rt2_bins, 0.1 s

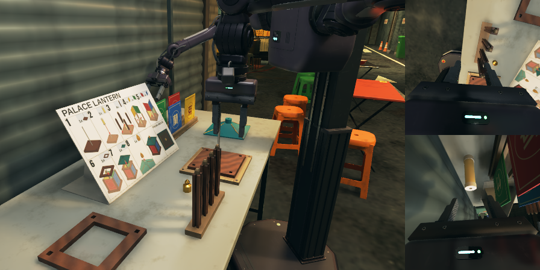R 565 -429 953, 44 59 -68, -80 60 1, 64. L 435 338 1057, 0 0 -100, 87 -50 0, 50. Base. Camera 649 930 1295, -23 -90 -37, -97 24 2

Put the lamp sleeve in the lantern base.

0 129 127 123 129 127 126 107 128 128 128 128 128 128 139 128 128 128
